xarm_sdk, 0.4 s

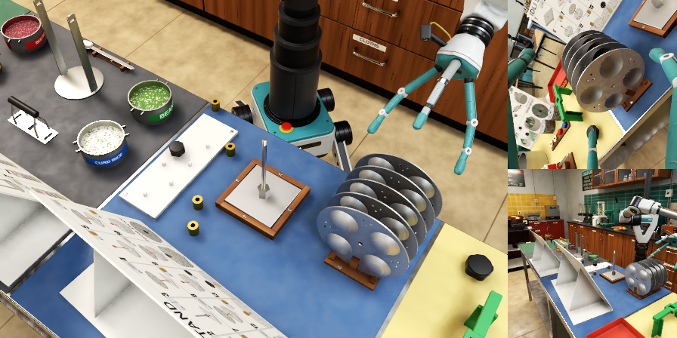R 715 -49 180, 57 -68 -47, -32 34 -88, 175, tips 0 -96 199, 84 48 200, -83 48 199. Base. Camera 1222 -485 879, -59 17 -79, 28 96 0
arm.set_servo_cartesian([714.8, -49.2, 179.9, -117.9, -1.2, -139.6])
arm.set_gripper_position(850)
arm.move_thumb(0.0, -96.1, 199.4)
arm.move_index(83.7, 48.1, 199.5)
arm.move_middle(-83.2, 48.5, 199.3)
base.move(0.0, 0.0, 0.0)

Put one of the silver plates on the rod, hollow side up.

arm.set_servo_cartesian([728.1, -60.7, 115.1, -97.7, -0.3, -140.3])
arm.move_thumb(0.0, -96.0, 199.8)
arm.move_index(83.7, 48.3, 199.8)
arm.move_middle(-83.3, 48.1, 199.6)
